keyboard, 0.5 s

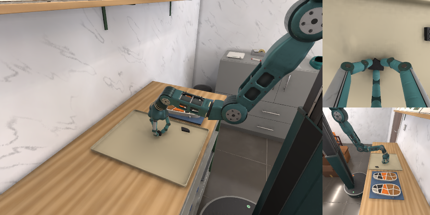R -11 603 772, 0 100 1, 64 1 -76, 24, tips 0 -19 153, 18 10 152, -18 10 152. Base. Camera 622, 0 51 86, 100 -1 0

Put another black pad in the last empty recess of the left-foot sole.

> a1 r17 w2 k1 x16 index -1 -1 0
